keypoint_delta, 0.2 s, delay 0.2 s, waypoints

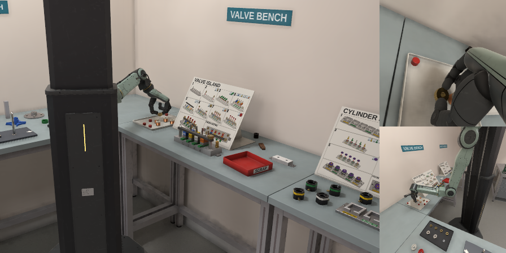R -150 631 2130, 0 100 0, 97 0 25, 10, tips 22 35 129, 24 75 131, 8 53 77, -13 50 69. Base. Camera 666, 1 31 95, 100 -3 0

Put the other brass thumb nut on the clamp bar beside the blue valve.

R520440440511500498489500502t500505497i501493497m500500499r500501498 B500500499
